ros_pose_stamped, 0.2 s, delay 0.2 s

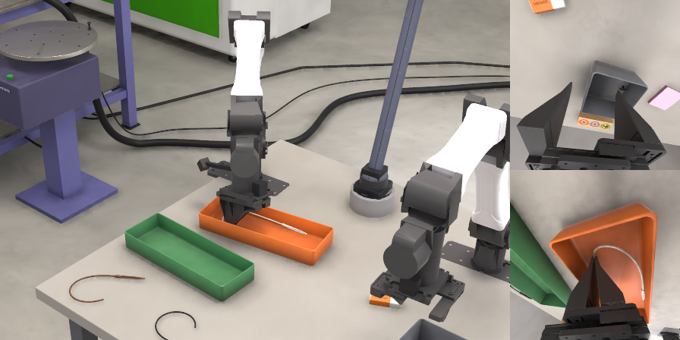R 266 -210 17, 20 13 -97, -98 8 -19, 2. L 397 294 114, 3 -1 -100, 0 100 -1, 75. Camera 1510 680 1055, -72 -48 -51, -56 83 1
right_pose: {position: {x: 0.2664, y: -0.2102, z: 0.0171}, orientation: {x: -0.678, y: 0.725, z: -0.022, w: 0.116}}
right_gripper: {position: 0.0023}
left_pose: {position: {x: 0.3968, y: 0.2936, z: 0.1140}, orientation: {x: -0.002, y: 1.000, z: -0.003, w: 0.016}}
left_gripper: {position: 0.0750}

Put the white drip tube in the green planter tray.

right_pose: {position: {x: 0.2587, y: -0.2140, z: 0.0284}, orientation: {x: -0.675, y: 0.731, z: -0.017, w: 0.096}}
right_gripper: {position: 0.0016}
